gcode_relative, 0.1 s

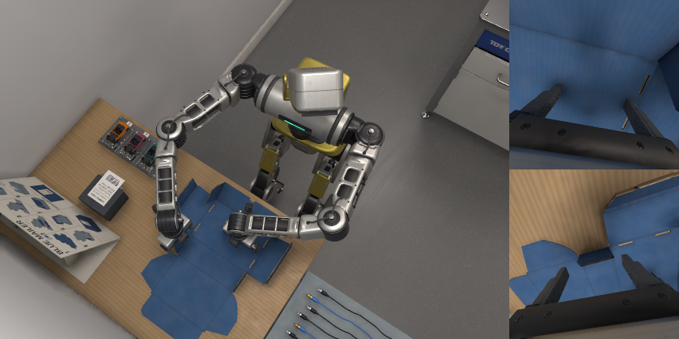R 574 -174 84, 0 0 -100, -99 13 0, 92. L 466 -3 15, 0 0 -100, 7 100 0, 107. Base. Camera 763 269 1615, -32 -21 -92, -50 87 -3

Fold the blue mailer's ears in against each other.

T2 G91 G1 X0.0 Y0.0 Z0.0 A0.0 B0.0 C0.0 S107.9
